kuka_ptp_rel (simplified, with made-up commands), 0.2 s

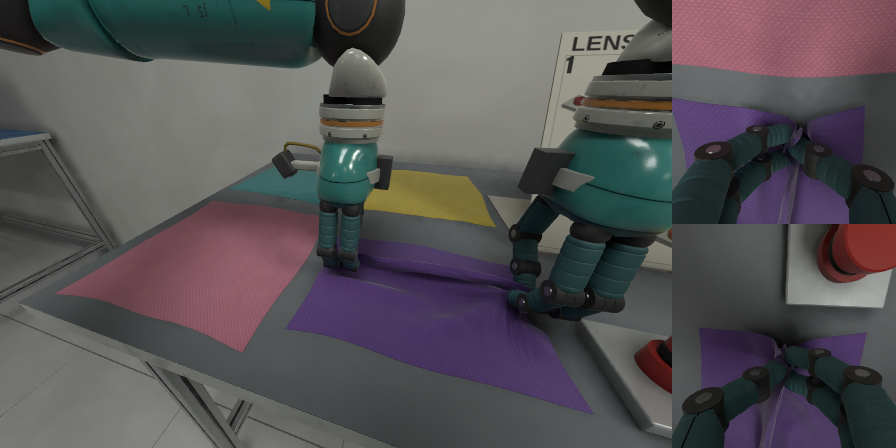R joints 80 48 -66 116 76 -92 -106, 397 -93 36, -1 0 -100, -99 -15 1, 0, tips 0 -7 143, 12 9 146, -12 7 144. L joints 82 48 -71 112 -102 87 83, 403 95 16, -4 0 -100, 100 4 -4, 0, tips 0 12 143, 12 -2 143, -12 1 145. Torso joints 446. Base. Head 20 32. Camera 189 31 209, 80 29 -53, 34 -94 0

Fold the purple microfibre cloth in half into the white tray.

L: GRIP(24.9)
L: SET_thumb({thumb_x 0.0, thumb_y 23.0, thumb_z 4.1})
L: SET_index({index_x 0.0, index_y -24.2, index_z 3.2})
L: SET_middle({middle_x 0.0, middle_y -29.2, middle_z 4.1})
